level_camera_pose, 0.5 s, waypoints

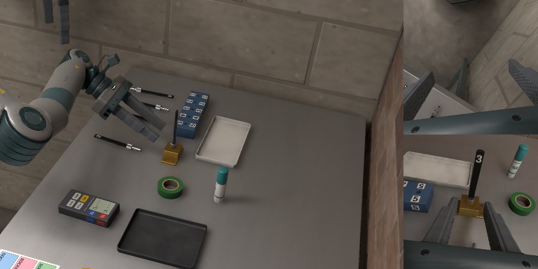R -37 849 1161, 83 52 -22, -26 -1 -97, 45. L -351 748 1481, 0 100 0, -50 0 87, 128. Camera 919, 6 59 81, 100 -9 0
R491712540583552478474499403045 L412687620500600500450500587128

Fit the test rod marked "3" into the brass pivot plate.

R478699544565574482475499403045
